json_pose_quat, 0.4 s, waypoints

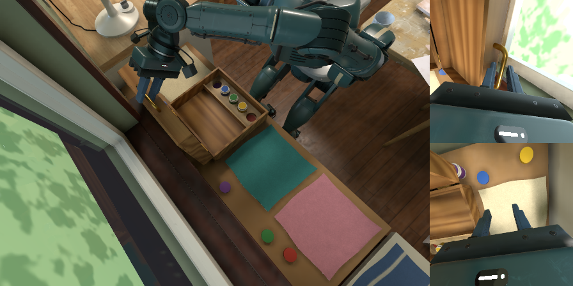R 470 -320 156, 25 0 -97, 2 -100 1, 46. L 618 -52 376, 70 1 -71, 71 -1 70, 23. Base. Camera 635 324 829, -14 -33 -93, -77 63 -10
{"right": {"position": [0.470, -0.320, 0.156], "rotation": [0.002, 0.992, 0.009, 0.126], "gripper": 0.046}, "left": {"position": [0.618, -0.052, 0.376], "rotation": [0.265, 0.656, 0.652, 0.273], "gripper": 0.023}, "base": [0.000, 0.000, 0.000]}

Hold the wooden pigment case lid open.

{"right": {"position": [0.470, -0.319, 0.156]}, "left": {"gripper": 0.016}}
